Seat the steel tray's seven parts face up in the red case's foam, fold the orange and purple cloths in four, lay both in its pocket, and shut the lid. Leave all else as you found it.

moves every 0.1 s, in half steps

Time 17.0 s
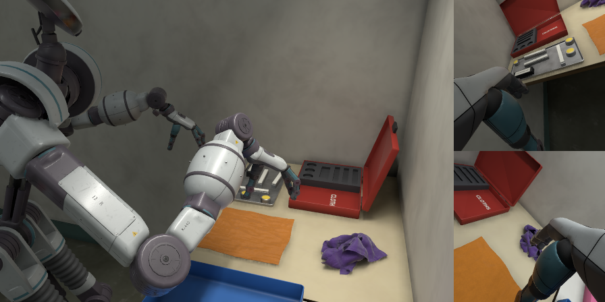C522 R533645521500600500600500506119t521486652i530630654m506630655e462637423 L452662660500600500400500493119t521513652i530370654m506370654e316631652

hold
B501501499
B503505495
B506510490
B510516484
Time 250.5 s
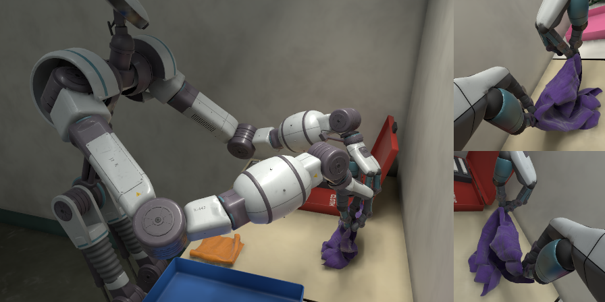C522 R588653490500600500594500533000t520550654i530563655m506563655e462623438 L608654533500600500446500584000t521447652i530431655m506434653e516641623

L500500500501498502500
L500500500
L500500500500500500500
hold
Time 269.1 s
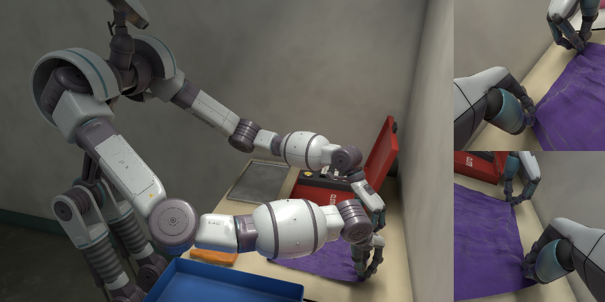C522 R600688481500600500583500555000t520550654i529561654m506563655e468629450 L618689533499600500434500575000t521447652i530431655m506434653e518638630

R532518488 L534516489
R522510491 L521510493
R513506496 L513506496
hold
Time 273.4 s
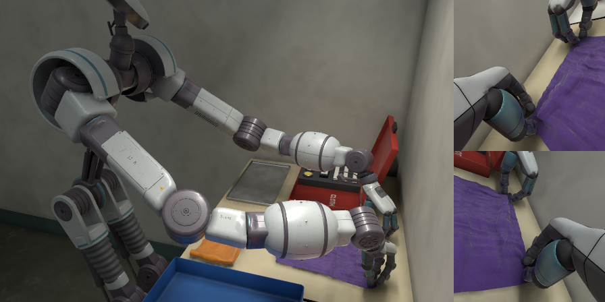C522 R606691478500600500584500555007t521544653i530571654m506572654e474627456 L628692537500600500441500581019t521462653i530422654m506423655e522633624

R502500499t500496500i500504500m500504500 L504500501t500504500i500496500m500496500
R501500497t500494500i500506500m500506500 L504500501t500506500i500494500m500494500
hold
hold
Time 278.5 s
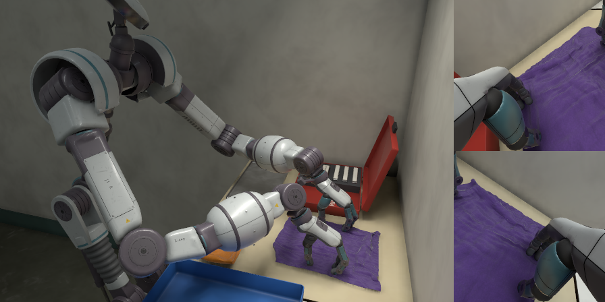C522 R573694495501600500593499463054t521521653i530595654m506595654e445652453 L595694550500600500409500541054t522479653i530405654m505405655e499651651

R500508500t501502500 L500508500t500498500m500501500
Rt501508500i500497500m500498500 L500508500t500493500i500503500m500502500
Rt501513498i500493499m500496499 L500510500t501487499i500507499m501504499
Rt502518498i500490499m500495499 Lt501482497i500511498m501506498
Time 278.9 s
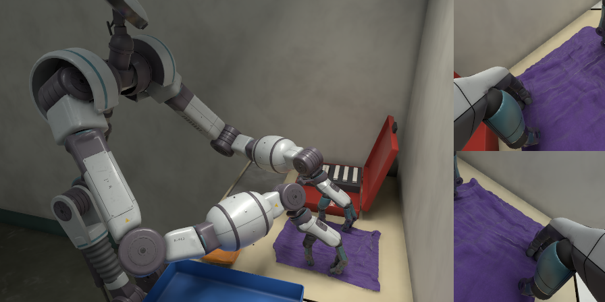C522 R573694496500600500593500463043t521528652i530590654m506592654e445652453 L595694550500600500409500541045t521474653i530410654m506408654e499651650

Rt502517497i500490499m500494499 L502508499t501482497i500510499m500506499
Rt501512498i500492499m500495499 Li500508499m500506499
Rt500508499i500492499m500495500 Lt501492499i500506500m500505500
R497508499t500502500i500495499m500496500 Lt500498500m500504500
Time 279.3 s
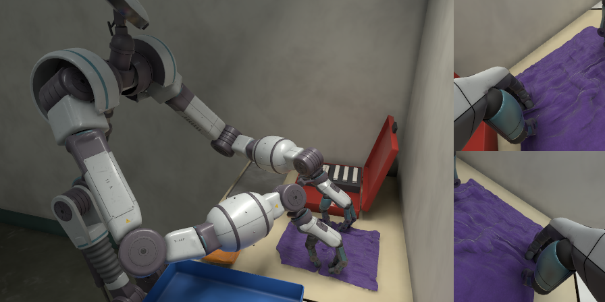C522 R573694495501600500593499463021t523543650i530582653m506586653e445652453 L595694550501600500409501541020t523458650i530419653m506415653e499651650

Rt500502500i500496500m500496500 Lt500498500i500503500m500504500
R500506500t499499501 L501506502t499501501m500503501
Rt500501500i500497500m500497500 Lt500499500i500502500m500503500
Rt500500501i500498500 Lt500501501
Rt500498501i500500501m500499501 L501508502t500502501i500500501m500501501
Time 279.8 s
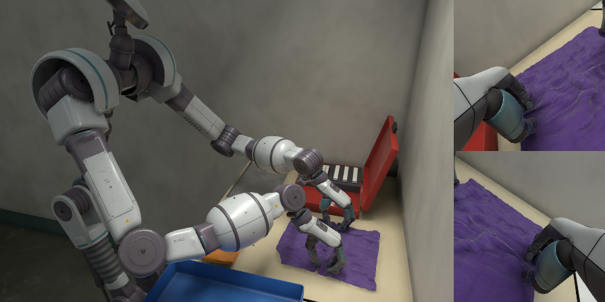C522 R573694495501600500593499463017t522543651i530579653m506581653e445652453 L595694550501600499409501541017t522458651i530421653m506419653e499651651

R500508500t499496501 Lt499504502i500499501m500500501
Rt499499501i500499501m500499501 Lt500500501i500501500m500501500
Rt499499500 L501508502t499501500i500501500m500501500
Rt500504500i500497500m500497500 Lt500496499i500504499m500503499
R500508500t501509498i500493498m500495499 Lt500493498i500506499m500504499
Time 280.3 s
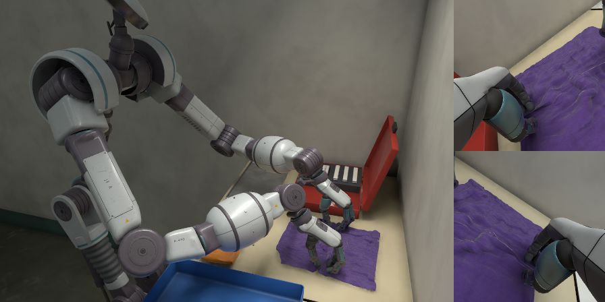C522 R574694495501600500593499463015t522543651i530578654m506579654e445652453 L595694550500600500409501541014t522457651i530423653m506421653e499651651

Rt501511497i500492498m500495499 Lt500490497i500507498m500504499
Rt501510497i500492498m500495499 Lt501491498i500506499m500503500
Rt500507498i500495499 Lt500494499i500504499m500503500
R498506501i500496499m500498500
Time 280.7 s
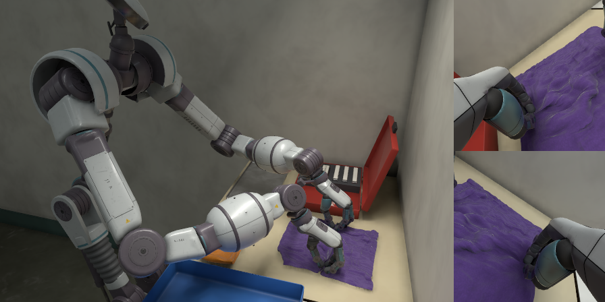C522 R573694495501600499593499463000t523552649i530571652m506574653e445652453 L595695550501600500409501541001t522448649i530429652m506426652e499651651

Rt500505499m500498500 Lt500496499i500504499m500503500
R500508500i500495499m500498500 L500506500t501495499i500505499
Rt500504499 L500508500m500502500
Rt500502499i500496499 Lm500502500
Rt500500501i500498500 Lt500498500i500503500
Rt499497501i500500501m500501501 Lt500500501i500502500m500500501
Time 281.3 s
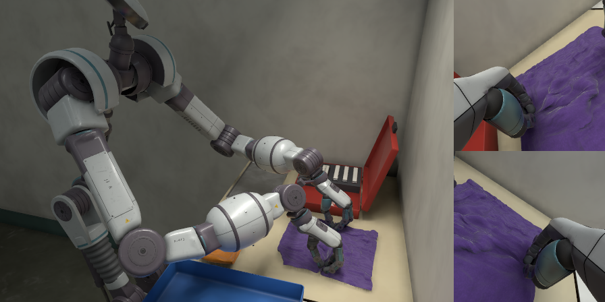C522 R573694495501600500593499463000t523552650i530571653m506572653e445652453 L595694550501600499409501541000t522448650i530430652m506429652e499651650

Rt500502500i500497500m500500501 Lt501495498i500505499m500502500
Rt501507498i500494499m500497500 Lt501494498i500505499
Rt501509497i500494498m500496499 Lt501492497i499507498m500503499
Rt501509497i500493498
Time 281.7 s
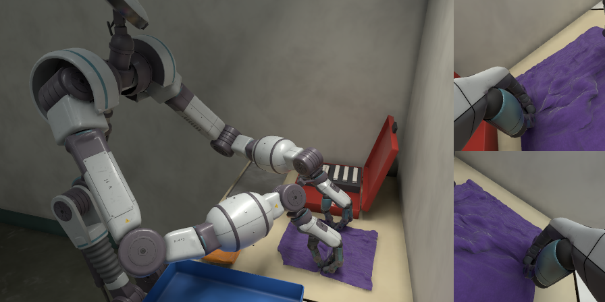C522 R573694495501600500593499463000t522552650i530570653m506569653e445652453 L595694550501600499409501541000t522448650i530431653m506431652e499651651

Rt501510497m500498499
Ri499492497 L501508502t502491497i500507498m500502500
R498508501m500498500
hold
Ri500491497 Li500508497
Rt502510497 Lm500502499
Ri500490497 Lt501491497
hold
Rm500498499
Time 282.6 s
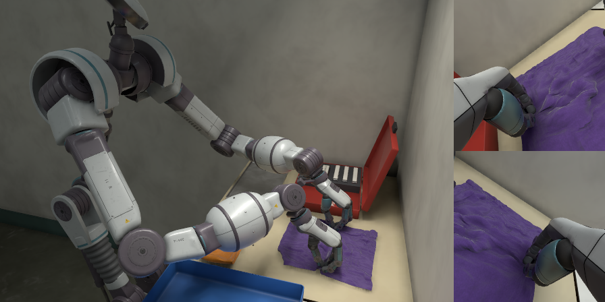C522 R573694495501600500593499463000t522553651i530570654m506567653e445652453 L595694550501600499409501541000t522448651i530431653m506433652e499651651

Rt501510496i500489496
hold
Rt501511496
R500506500 L500504500
R500500500 L500498500
R500488500 L500486500501498502500
R502476499501498504500m501498499 L503472501t502491497
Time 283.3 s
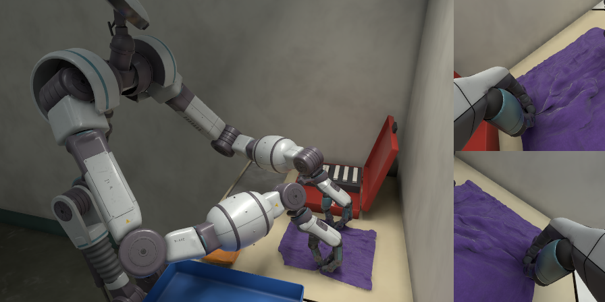C522 R573692495500600500593499463000t522554651i531570654m506567653e445652453 L595693550500600500408500540000t521447650i530431653m506433652e499651651

R502462499 L500458500501498502500
R500454500501498502500 L500454500503498501500
R498450501 L498450501503496501500t502491497
R501448497500498500500 L500448500501496502500
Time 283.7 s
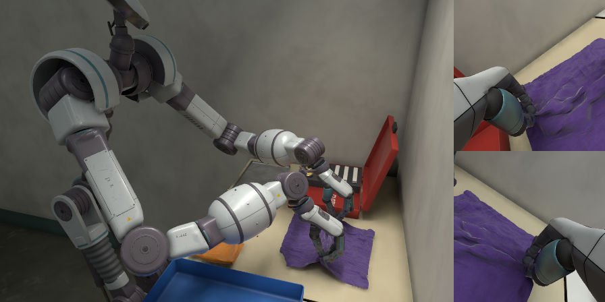C522 R573683495499600500593501464000t522554651i531570654m506567653e448649452 L595683550500600501408499538000t521447651i530431653m506433652e502649650

R501446497e517478486 L500446500
R502446499 L501446502501498502500i499509498
R502446499501498502500 L498446501500498500500
R502446499 L498446501500496500500t502491497i499509497m500502500
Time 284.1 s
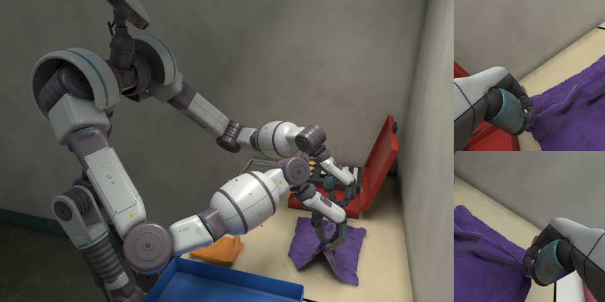C522 R574671495499600500594501465000t522554651i531570654m506567653e451645449 L595671550499600500407499537000t521445650i530433654m506433652e505646650

R502446499 L498446501t502492497i500508497
R502448499 L501446502m500502500
R504456499498498501500 L500458500500498500500t500506503i500500501m500499502
R502476499 L500476500t500504503i500502501m500501502
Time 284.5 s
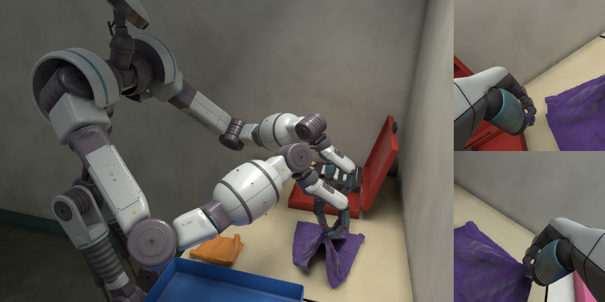C522 R574662495499600500594501466000t522554651i531570654m506567653e454642448 L595661550500600500406500535000t521448652i530432654m506434653e507643650

hold
Lt501499500i500502499m500501500
Lt502490497i499507498m500503499
Lt502484494i499511495m500506497
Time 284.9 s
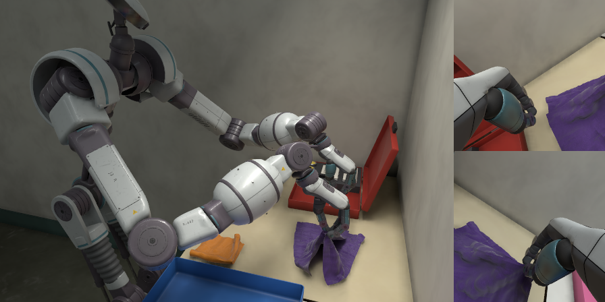C522 R574661495499600499594501466000t522554651i531570654m506567653e454642448 L595661551499600500406499535000t521448652i530434655m506436654e508643649

Lt502489496i499509497m500504498
Lt501497499i500504499m500501500
Lt501500500i500501500m500499501
L497504499t501505500i501496500m500494501
L495508497t501515501i501486501m500485502
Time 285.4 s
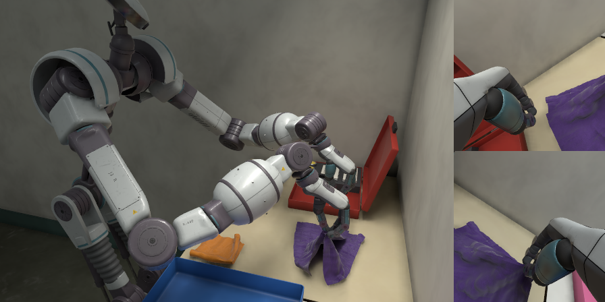C522 R574662495499600499594501466000t522554651i531570654m506567653e454642448 L595662550499600500406499535000t521450652i530433655m506434654e508643649

L492516494t500523501i500480500m500482500
L489524493500498500500t500520500i500481500m500484499
L486532490t500512500i499489499m500488499
L483538486499498498500
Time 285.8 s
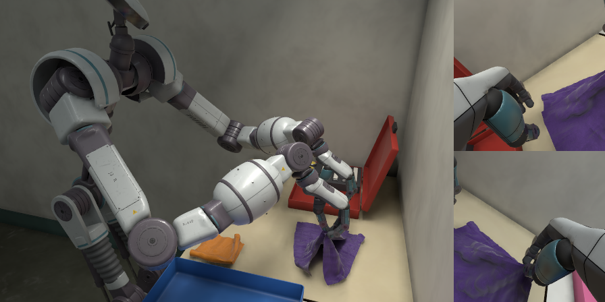C522 R574662495499600499594501466000t522554651i531570654m506567653e454642448 L592667549499600500406499534038t521472653i530412654m506414654e506645649

L483544486499498498500i500499500
L484548488500498500500
L486548490
L484550490500498500500
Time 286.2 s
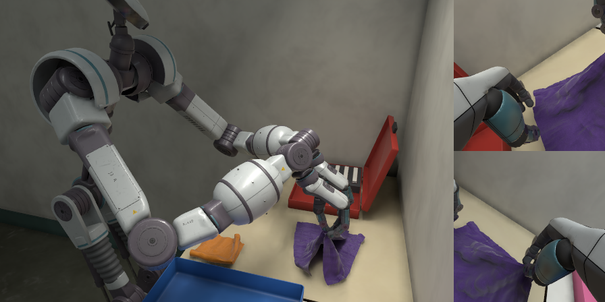C522 R574662495499600499594501466000t522554651i531570654m506567653e454642448 L589676546500600500406500533040t521473653i530412655m506412654e502649648

L487550492
L489546493
L490546495
L492546494
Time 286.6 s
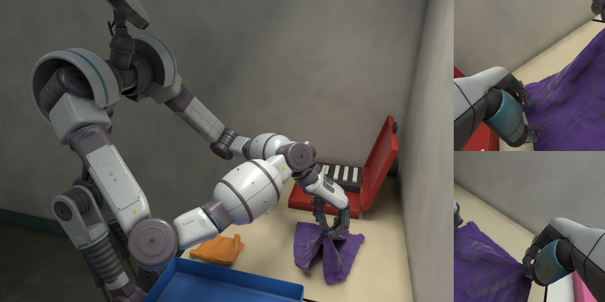C522 R574662495499600499594501466000t522554651i531570654m506567653e454642448 L587686545500600500405500532040t521473653i530412655m506412654e498653647

L492542496
L495536497e492506502
L497524499
L500514500
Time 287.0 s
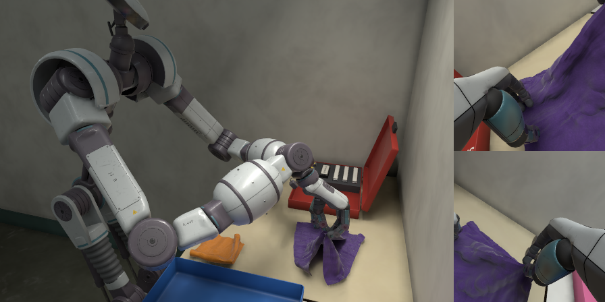C522 R574662495499600499594501466000t522554651i531570654m506567653e454642448 L586692544500600500405500532040t521473653i530412655m506412654e496655647

L500506500
hold
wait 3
L500502500
L500504500
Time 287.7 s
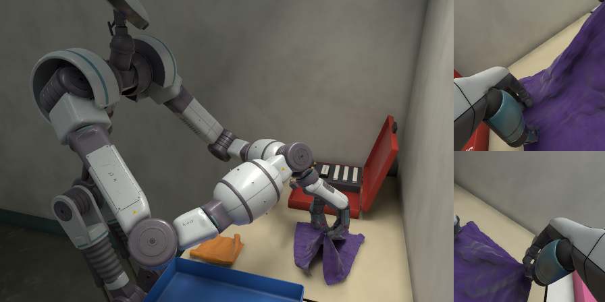C522 R574662495499600499594501466000t522554651i531570654m506567653e454642448 L586693544500600500405500532040t521473653i530412655m506412654e496655647

hold
L500504500
L500504500
L498504501
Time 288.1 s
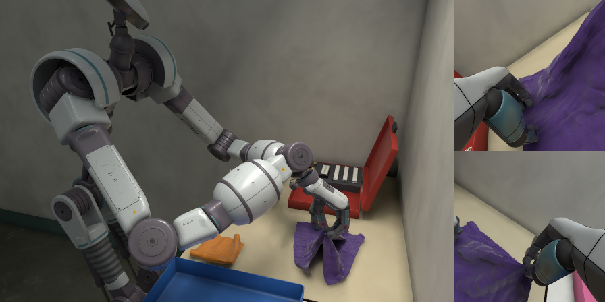C522 R574662495499600499594501466000t522554651i531570654m506567653e454642448 L586694544500600500405500532040t521473653i530412655m506412654e495655647

L496504501
L493504504
L489504505
L483504507
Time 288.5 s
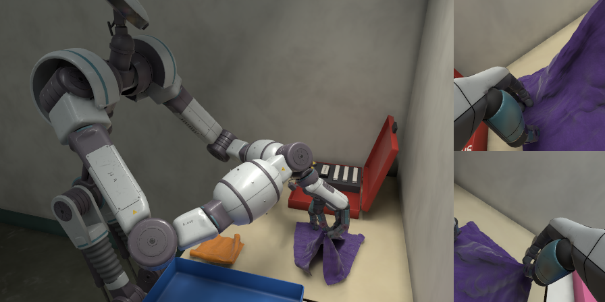C522 R574662495499600500594501466000t522554651i531570654m506567653e454642448 L585694545500600500405500532040t521473653i530411655m506412654e495655648

L478504509
L474504510
L473504513
L470504511
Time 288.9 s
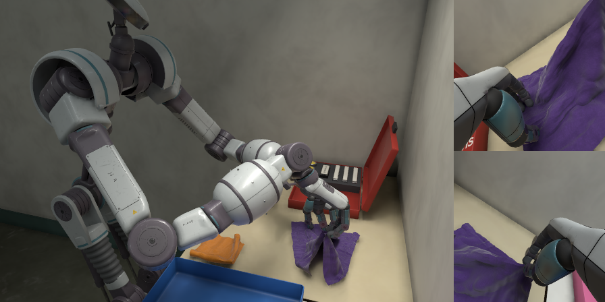C522 R574662495499600500594501466000t522554651i531570654m506567653e454642448 L580694547500600499405501532040t521472653i530411655m506412654e492656651

L471504513i500501500
L470504511
L472504511
L473504508
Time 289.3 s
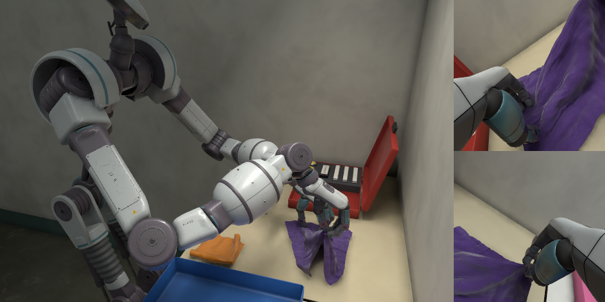C522 R574662495499600500594501466000t522554651i531570654m506567653e454642448 L575694549500600499405501532040t521472653i530412655m506412654e488657655

L478504509t501500500
L483504507i499501500
L489504505
L492504502
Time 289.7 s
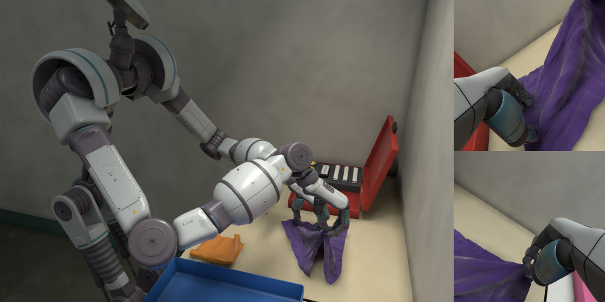C522 R574662495499600500594501466000t522554651i531570654m506567653e454642448 L571694551500600499405501532039t522472653i529412655m506412654e486657657

hold
hold
Lt500501500i501500500
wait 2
Lt499500500
Lt499502500i500498500m500498500
L500500500t499504500i500497500m500496500
L500494500i500496500
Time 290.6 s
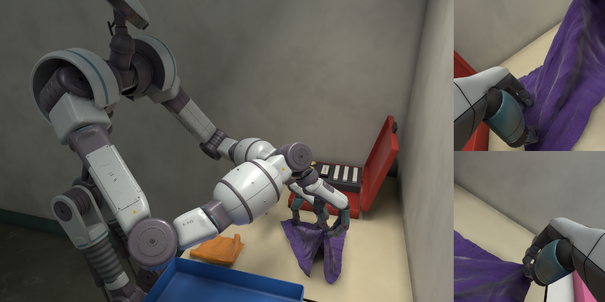C522 R574662495499600499594501466000t522554651i531570654m506567653e454642448 L571694551500600499405500532043t521474653i530411654m506411654e486657657

L504486499503500501500
L506476498t500501500i500498500
L513472494t501503500i500496500m500496500
L519472492t501505500i500495500m500494500
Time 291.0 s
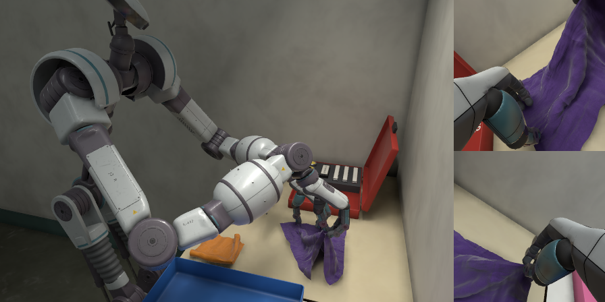C522 R574662495499600499594501466000t522554651i531570654m506567653e454642448 L572690550500600501405500532049t521477653i530407655m505408654e488657656

L530474489
L536476489t500501500i499500500m500499500
L540486488t500503500i500498500m500498500
L540492488t500505500i500495500m500496500
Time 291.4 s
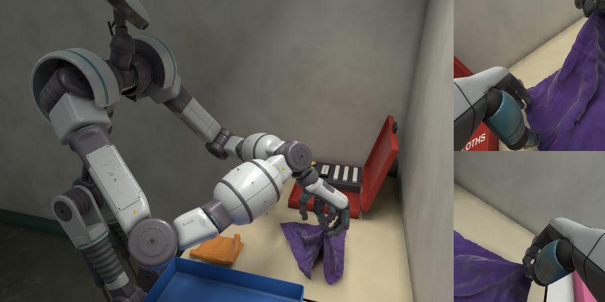C522 R574662495499600499594501466000t522554651i531570654m506567653e454642448 L579685548500600501405499532056t522480653i530404655m505403654e493655652

L534500489
L531502491
L520504492
L515504493
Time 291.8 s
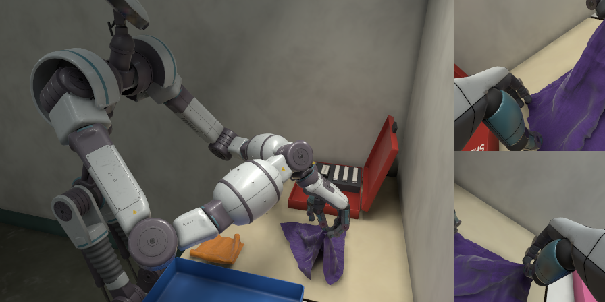C522 R574662495499600499594501466000t522554651i531570654m506567653e454642448 L585686546499600501405499532066t521485653i530399655m505399654e497654648

hold
hold
hold
L500502500t500495500i500503500m500503500
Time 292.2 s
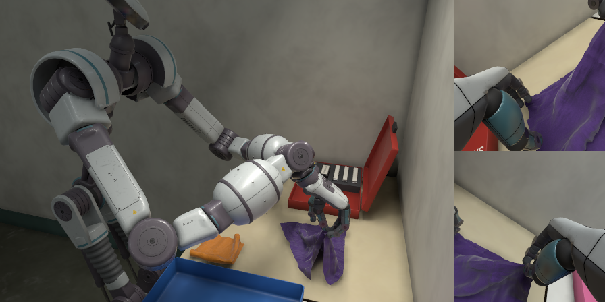C522 R574662495499600499594501466000t522554651i531570654m506567653e454642448 L586686546500600501405499532066t521485653i530399655m505399654e497654647

L501506497t500493500i500505500m500505500
L502510493i500505500
L501514491t500496500i500505500m500505500
L502518493499502498500t500499500i500501500m501500500
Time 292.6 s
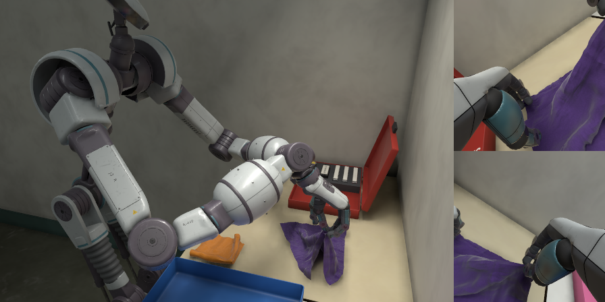C522 R574662495499600499594501466000t522554651i531570654m506567653e454642448 L586688544500600501405499532053t522478653i530405655m505405654e497655646

L501520496t500493500i500505500m500502500
L499520496t500499500i500502500m500502500
L499518496t500496500i500504500e498500501
L499514498t500502500i500499500
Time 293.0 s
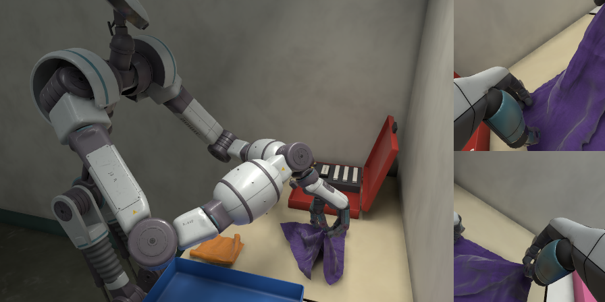C522 R574662495499600499594501466000t522554651i531570654m506567653e454642448 L586692544500600500406500533047t522475653i530408655m506407654e496655646

L500508500i500499500
hold
L500502500
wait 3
L500502500
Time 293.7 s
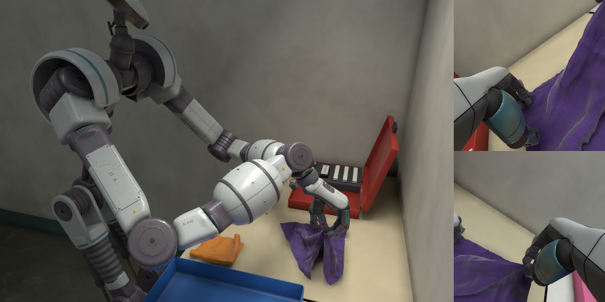C522 R574662495499600499594501466000t522554651i531570654m506567653e454642448 L586693544500600500406500533050t522477653i530407655m506407654e496655646

L500504500
L500506500
L500506500
hold
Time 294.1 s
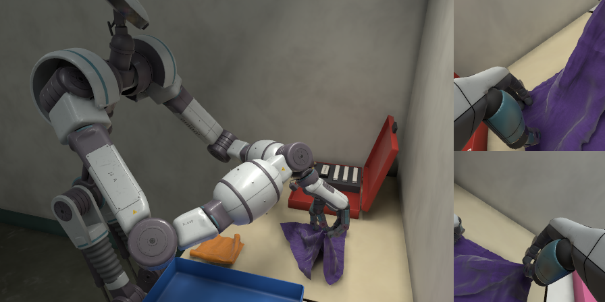C522 R574662495499600499594501466000t522554651i531570654m506567653e454642448 L586694544500600500406500533050t522477653i530407655m506407654e495656646

L500504500t500502500i500498500m500498500
L502504499t500503500m500497500
L504506501t500502500i500499500m500498500
L506506500t500506500i500496500m500496500
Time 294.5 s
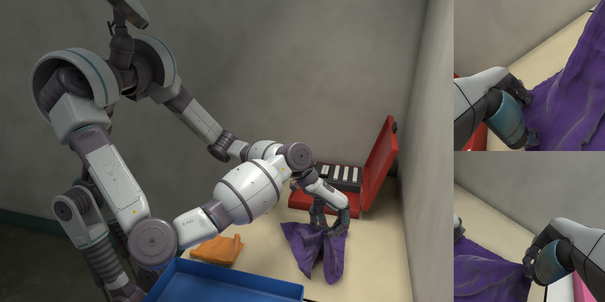C522 R574662495499600499594501466000t522554651i531570654m506567653e454642448 L587694543500600500406500533053t522478653i530406655m506405654e495655646

L506506500t500503500i500497500m500499500
L508506498t499507500i500493500m500496500
L508504498t499504500i500496500m500498500
L508504500t499507500i500493500m500494500
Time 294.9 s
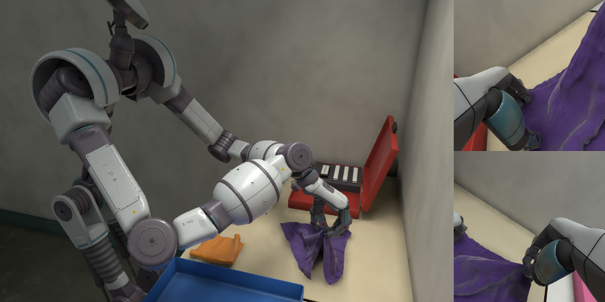C522 R574662495499600499594501466000t522554651i531570654m506567653e454642448 L588694543500600500406500533062t521484653i530401654m506402654e496655645

L506504500t500504500i500496500m500496501
L506504500t500506500i500492500m500493501
L506504498i500495500
L506504498t500505500i500496500m501491500
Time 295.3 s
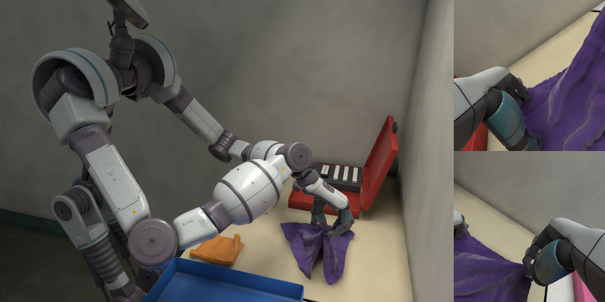C522 R574662495499600499594501466000t522554651i531570654m506567653e454642448 L589694543501600500406501533073t521489653i530394654m506397654e497655645

L506506498t500501500i500501500
L506504498t500502500i500498500m501490500
L506504498i500499500
L508504500t501504500i500495500m500491500
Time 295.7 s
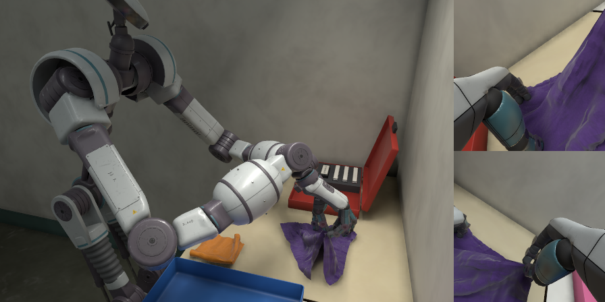C522 R574662495499600499594501466000t522554651i531570654m506567653e454642448 L590694543501600500406501533082t521492653i530392654m507388654e497655644

L508506500t501502500i500498500m499496501
R500500500 L506506500t500505500i500495500m499494500
L506506500t500503500i500498500m499497501
L506506500t500506500i500495500m500494500
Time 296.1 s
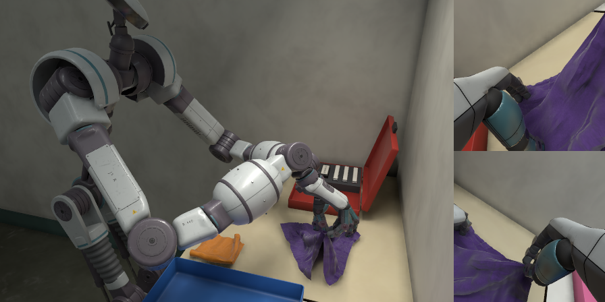C522 R574662495499600499594501466000t522554651i531570654m506567653e454642448 L592694542501600500406501533091t521497653i530388655m506383654e498655643

L506506500t500504500i500498500m500498501
L506506500t500505500i500495500m500495500
L506504500t500502500i500497500m500497501
L506506500t500504500i500494500m500493500
